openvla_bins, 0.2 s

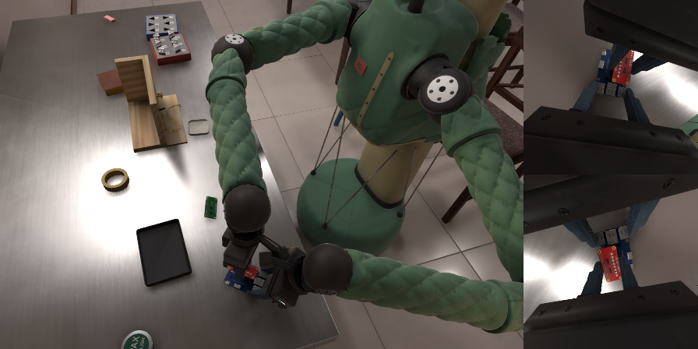R -41 207 815, -7 70 71, -37 65 -67, 29. L 0 237 802, -56 34 76, 37 -71 59, 49. Camera 793, 3 -63 -78

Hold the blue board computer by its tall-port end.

128 129 130 128 128 128 0 128 128 128 128 128 128 91
